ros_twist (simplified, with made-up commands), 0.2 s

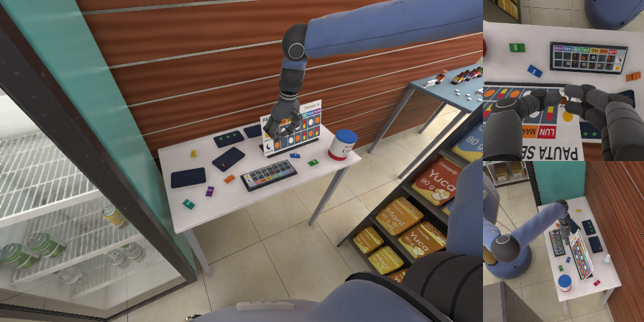R 709 -313 151, 1 0 -100, -19 98 -1, 3, tips 0 -14 159, 15 10 159, -15 13 160. Base. Camera 134 -24 685, 66 -14 -74, -21 -98 0

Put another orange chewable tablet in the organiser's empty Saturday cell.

twist: {linear: {x: -0.161, y: -0.022, z: -0.194}, angular: {x: 0.00, y: 0.00, z: 0.00}}
gripper: {position: 0.001}
thumb: {thumb_x: 0.000, thumb_y: 0.000, thumb_z: 0.000}
index: {index_x: 0.000, index_y: 0.000, index_z: 0.000}
middle: {middle_x: 0.000, middle_y: 0.000, middle_z: 0.000}
cmd_vel: {linear: {x: 0.000, y: 0.000}, angular: {z: 0.00}}
